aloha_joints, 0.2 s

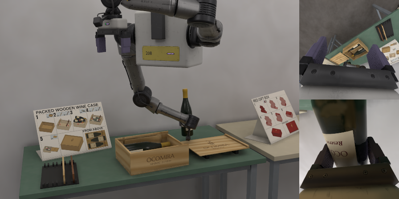R joints -17 3 -111 61 54 -89 62, -364 -77 129, -78 -57 -27, 60 -80 -4, 74. L joints 105 22 -91 74 102 -98 52, 607 110 663, 0 0 -100, 0 -100 0, 94. Torso joints 694. Base. Camera 1602 873 748, -83 -52 -21, -52 85 -2
[1.827, 0.387, -1.585, 1.289, 1.777, -1.714, 0.916, 1.00, -0.298, 0.045, -1.931, 1.064, 0.948, -1.562, 1.090, 0.79, 0.694, 0.000, 0.000, 0.000]

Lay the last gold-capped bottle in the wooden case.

[1.826, 0.388, -1.586, 1.291, 1.777, -1.713, 0.917, 1.00, -0.250, 0.076, -1.977, 1.243, 0.923, -1.659, 1.095, 0.69, 0.695, 0.000, 0.000, 0.000]
